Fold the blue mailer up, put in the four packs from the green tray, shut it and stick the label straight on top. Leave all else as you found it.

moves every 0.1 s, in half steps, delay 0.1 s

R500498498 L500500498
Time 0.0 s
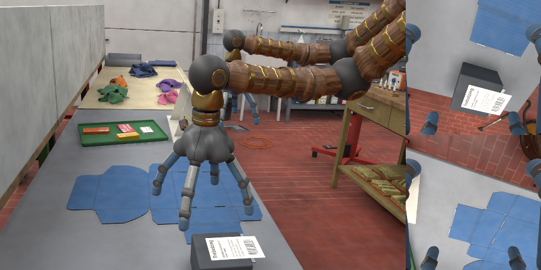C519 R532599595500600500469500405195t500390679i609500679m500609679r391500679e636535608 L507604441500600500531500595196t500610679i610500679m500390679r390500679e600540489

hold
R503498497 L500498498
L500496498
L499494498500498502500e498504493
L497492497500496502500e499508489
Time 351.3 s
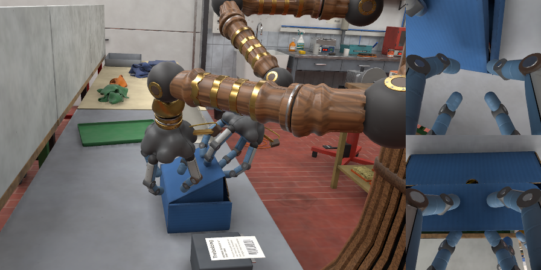C519 R518606497445583491453460421064t500458679i543498679m499542678r457501679e524496588 L486604465503594535583517447064t500542679i541500679m500459679r459500679e578534387

Ri499507502 L426552558485500492500
Ri499508502r517486494 L437564548485500492500
L467556527
R500520502503502495500i498508501 L498540510496498501500
R492506500505500489500i498508501r517485494 L511530497
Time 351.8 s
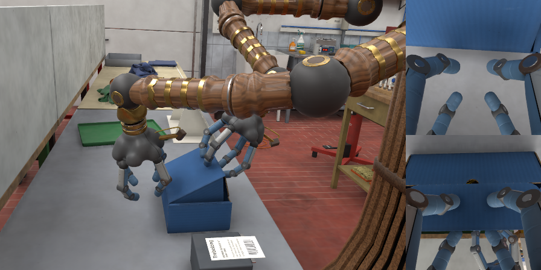C519 R518606497445583490454460421065t500458679i544499680m500542679r458502679e524496588 L471618478511596525583505445064t500542679i541500679m500459679r459500679e557532416

R484492500504496483500i497508500m513493498r517485493 L511526497
R486488499i495509499 L507518498e500504502
R492490500t500502499i493509497r512490494
R496494501i493506497m493503501r504496498
R496500501i492505497m490505502r501499500 Lt500501501
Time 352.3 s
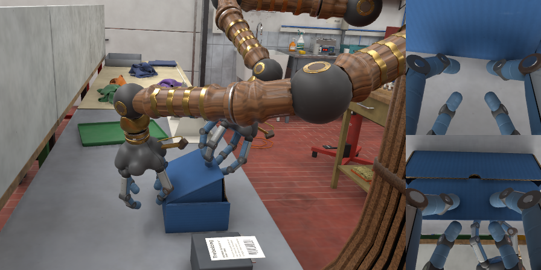C519 R515603497452587491453466419059t500457679i546502681m513536677r470490674e525491591 L472622477510596525584505446063t500541678i541500679m500459679r459500679e558534415

R494506501i491504497m489505502r498500501
R494508501500502502500i490503497m494503501r496501502
R496508501499502504500i490502496r493502503 Lt500502501
R498508501499502504500r493503503 Lt500503501
R501512502499502506500i492501497r494504503
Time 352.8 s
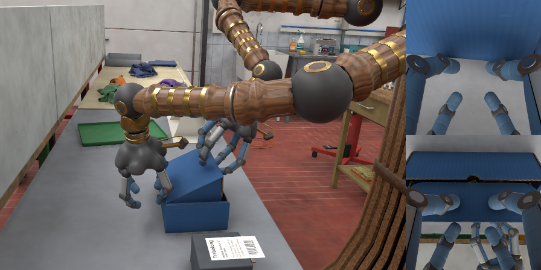C519 R514604497452587491453465419063t500458679i542503679m500541679r466491676e525492591 L472622477510596525584505445062t500540679i541500679m500459679r459500679e558534415

R503518503499502506500r495504502
R505522503498502508500i495500499r496501501e498518491 Lt500504501
R503520505498502508500i497500500r497502501e500518492 Le498504508
R501512502499500506500i498500500r498503501
Ri498500500r499503500 Lt500505501
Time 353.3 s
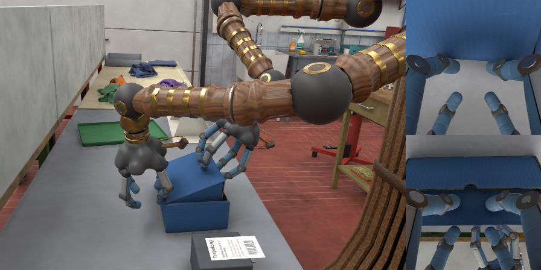C519 R515608497447584490455461420063t500458679i538501678m500541679r458497679e524496589 L472622477510596525583505445063t500541679i541500679m500459679r459500679e558534415

Ri499501500 L505502503
Ri500501500r501501499
Ri501501501
hold
Ri502501501
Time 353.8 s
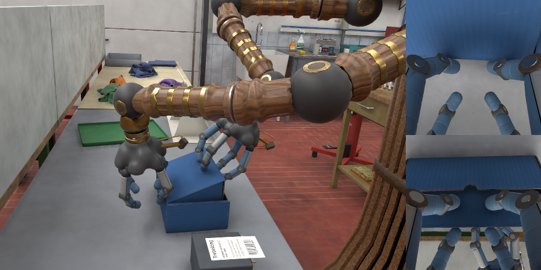C519 R515609497446584489455461420063t500458679i539500678m500541679r457500679e524497589 L472622477510596524584505445064t500542679i541500679m500459679r459500679e558534415

hold
R500500502500500498500i502502501
R500500502504498484500
R497502503507496471500
R495502505509496465500i500503500r501500500
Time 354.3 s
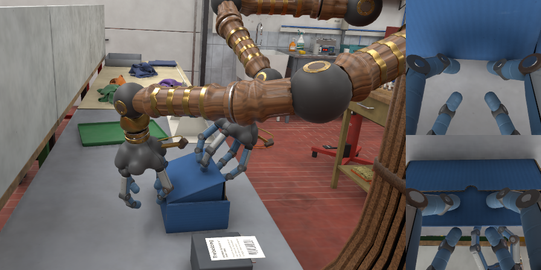C519 R515609497453588491453466418064t500458679i543499680m500542679r458500679e524495590 L472622477510596524584505445064t500542679i541500679m500459679r459500679e558534415

R495502505506498467500e502482509 L504498501
R497506503506500467500i499502499 L494480499
R498508501506502467500 L486462497500496502500
R500508502506500467500 L483452496t500499500
R501510502506500467500i498500499e498516491 L487454493500496502500t500497499
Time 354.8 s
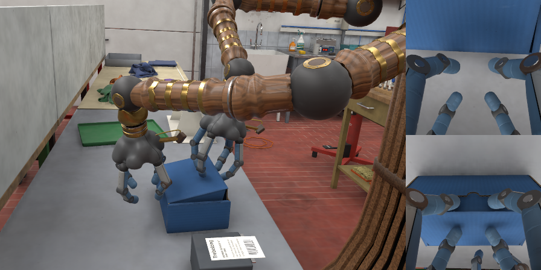C519 R515611498479598496447485416064t500458679i543501679m500542679r458500679e525492592 L470618477509597525584506446067t500545680i541500679m500459679r459500679e557532414

R502512500506500468500m500499499 L516464477497498505500
R502514499507500473500i499499500 L549472459493500513500
R504516499506500477500i500499500 L569476445490500516500e556496405
R504514499504500484500 L578476441490500516500e562490406
R502510500502500492500 L560484457493500511500
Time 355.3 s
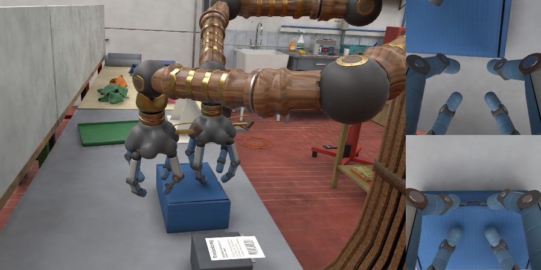C519 R516615498508600502446506416063t500458679i541501679m500541678r459501679e525498590 L479609466499598518584511447064t500542679i541500679m500459679r459500679e565529399

Rr499499500 L527494482
hold
Rm500501501 L499500506
Rr499499501
R501488504 L524494485497502503500
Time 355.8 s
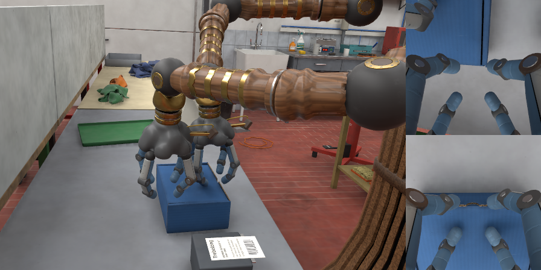C519 R516616498510599502446507416063t500458679i541501679m501541678r459500678e525499589 L484607462496599516584513447064t500542679i541500679m500459679r459500679e572528390

R501470504499500504500r498500501 L558488459493502511500
R496462507496492507500t500502499i497499499m500497499r503500499e501476515 L580486443490500516500
R486468515494484507500t500505499i493499498m500492498r508500498e501476521 L589488441490500516500
R474480522493476504500t500501500i499500500m500498499r502500499 L586490445490500514500e579494437
R469488527491470504500t500503499i495500498m500494498r506500498 L583494446488502514500e580490443
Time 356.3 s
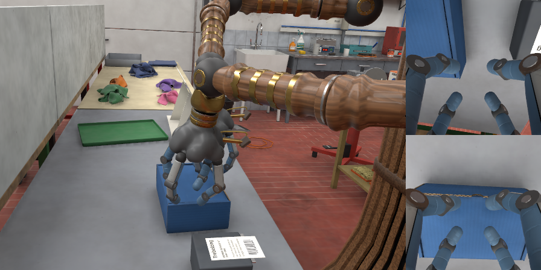C519 R513609500505600500454502411056t500461678i537500677m500538678r462500678e525494593 L502605449483598509582519445064t500542679i541500679m500459679r459500679e588528375

R463490532491468504500t500499501i502500501m500501501r499500501 L583496446488502514500e585492449
R465494533491466504500t500502499i496500499m500496499r504500499 L585498447490500514500e592498453
R466492529490466506500t500500501i502500502m500502502r498500502 L585496447490500514500
R466490529490468506500t500501500i499500500m500498500r502500500 L587498447488500514500
R466490529491468504500t500504499i495500498m500494498r506500498 L587498447488500514500
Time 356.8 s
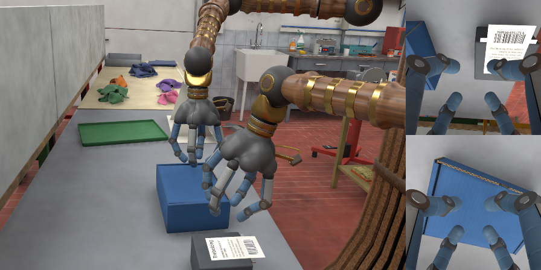C519 R503607508503600492484493402054t500462678i537500678m500536678r464500678e527493604 L524604434469595500578525442064t500542679i541500679m500459679r459500679e615526360

R464492530491468504500t500500501i499500500m500499500r501500500 L587496449488502514500
R464494530490468506500t500502499i496500499m500496499r504500499 L564498464491502510500
R466492531490468506500t500500501i502500502m500503502r497500502e510510533 L529498484
R464492530491468504500t500501500i500500501m500499500r501500500e510510527 Le496494499
R461492532491468504500t500504499i495500498m500495498r505500498e510516527
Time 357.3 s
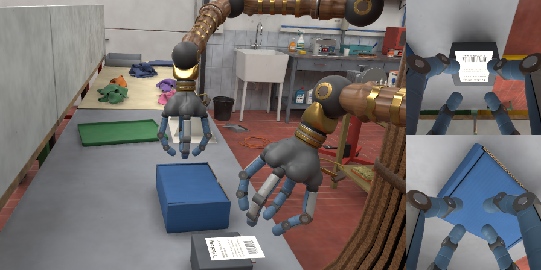C519 R493605515502599484516484403049t500464678i534500678m500533678r467500678e529496614 L539603424460591494575529440064t500542679i541500679m500459679r459500679e639526354

R466494531491468504500t500499500i501500500m500501500r499500500e509518523
R468492529490468506500t500502499i496500499m500497499r503500499e510518525
R469490527490466506500t500500501i502500502m500503502r497500502e509520521 L503498503
R466490531490468506500i500500501m500500501r500500501e508520518
R474492522493476504500t500504499i495500498m500494498r506500498
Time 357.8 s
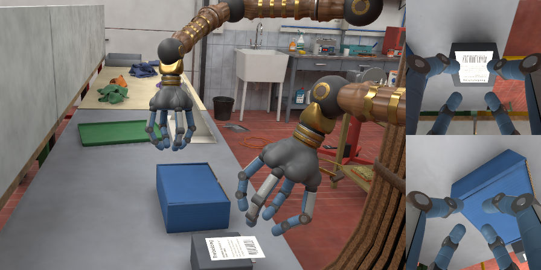C519 R484603522505597477543478413046t500466678i532500677m500531677r469500677e532500622 L539604424461592494575528440064t500542679i541500679m500459679r459500679e639525354

R489498512t500500501i501500501m500501501r499500501
hold
hold
hold
Rm500501500
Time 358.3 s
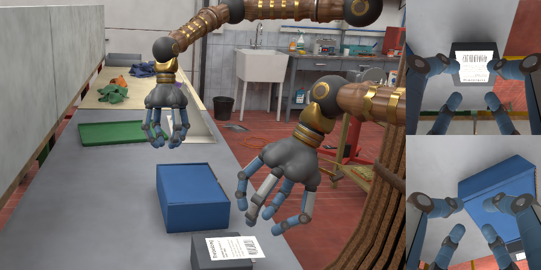C519 R480602524505597475553476419047t500466679i533500679m500533679r467500679e533501624 L539604424461592494575528440064t500542679i541500679m500459679r459500679e639525354

L502508500500500502500
L504546501499498506500e512530509
L504576501500498510500e520552517
L502572500498500508500
L496552499499500504500
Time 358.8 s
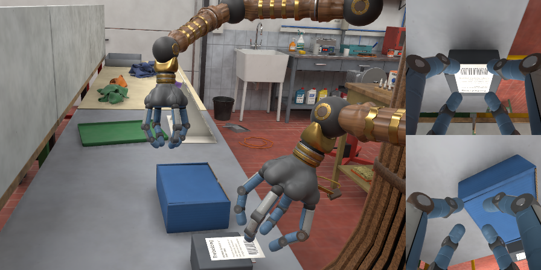C519 R480602524505597475553476418048t500466679i534500679m500533679r467500679e533501624 L539613424457590493574531441064t500542679i541500679m500459679r459500679e642531356

L484528500
L476508498i499500500r501500500
L478494499t500497499i495500498m500505498r505500498
L485484501t500498500i498500500m500502500r502500500
L496478501t500498499i497500499m500503499r503500499
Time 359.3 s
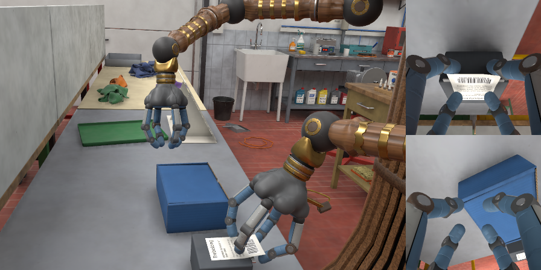C519 R480602524505597475553476418048t500466679i534500679m500533679r467500679e533501624 L534619423456589493574532441061t500541678i539500678m500461678r461500678e640536357

L502478500t500494498i492500497m500508497r509500497
L504486501t500496501i498500501m500502501r502500501
Lt500499500i498500500m500502500r502500500
L503498503t500495499i492500498m500508498r508500498
L504498501t500497501i498500501m500502501r502500501
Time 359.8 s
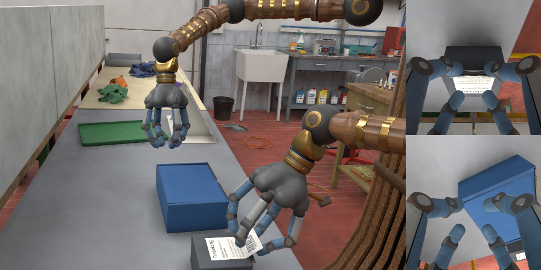C519 R480602524505597475553476418048t500466679i534500679m500533679r467500679e533501624 L534616423456589493574532441052t500537678i535500678m500465678r465500678e639534357

L506498501i499500502m500501502r501500502
Lt500498501i500500502m500500502r500500502
L505500503t500495500i497500501m500503501r504500501
Lt500495500i495500500m500505500r505500500
L504498501t500495500i495500500m500505500r505500500
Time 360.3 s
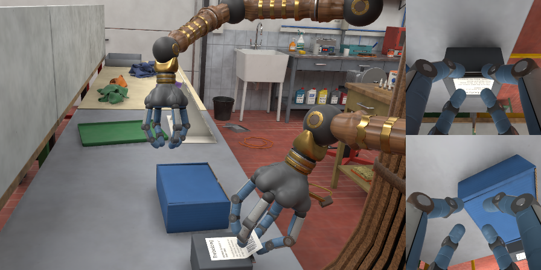C519 R480602524505597475553476418048t500466679i534500679m500533679r467500679e533501624 L534616423456589493574532441041t500530679i531500679m500469679r470500679e640534357

L504498501t500495500i495500500m500505500r506500500
L506498501t500495500i495500500m500505500
Lt500497499i496500498m500504498r505500498
L503498503t500493497i488500495m500511495r511500495
L505500503t500495500i495500500m500504500r505500500
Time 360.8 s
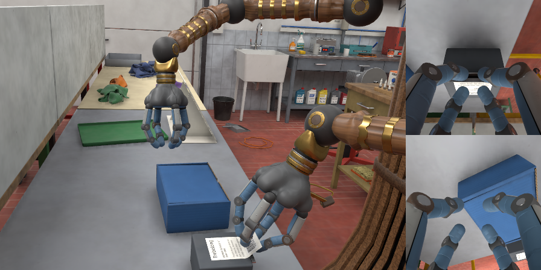C519 R480602524505597475553476418048t500466679i534500679m500533679r467500679e533501624 L535616423456589493574532441029t500524679i524500679m500476679r477500679e640534357

Lt500497501i499500502
L503498503t500499502i500500503m500500503r500500503
L505498503t500496501i497500501m500503501r503500501
Lt500495500i495500500m500505500r505500500
Lt500494500i494500500m500506500r506500500
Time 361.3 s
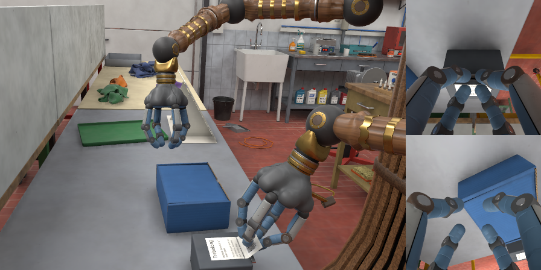C519 R480602524505597475553476418048t500466679i534500679m500533679r467500679e533501624 L536617423456589493574532441016t500517679i518500679m500481679r483500679e641535357

Lt500494500i494500500m500505500r506500500
Lt500495500i494500500m500506500r506500500
Lt500500499i493500499m500506499r501500498
Li493500499m500502499r501501498
Lt500493497i491500495m501507496r511501495
